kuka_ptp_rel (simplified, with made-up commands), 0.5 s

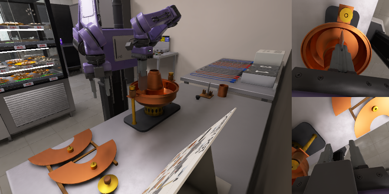R joints 161 -4 -18 118 28 -53 4, 430 -340 222, 0 0 -100, -28 -96 0, 40. L joints 121 -5 72 78 96 94 -37, 429 -123 262, 1 0 -100, -99 -10 -1, 2. Torso joints 725. Base. Camera 970 -562 455, -70 59 -41, 65 76 -2

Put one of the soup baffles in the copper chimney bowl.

R: PTP_REL {A1 -0.06, A2 0.01, A3 0.00, A4 -0.07, A5 0.01, A6 -0.02, A7 0.02}
L: PTP_REL {A1 -3.71, A2 -0.26, A3 -1.65, A4 1.35, A5 -1.56, A6 -4.18, A7 3.03}
L: GRIP(0.3)
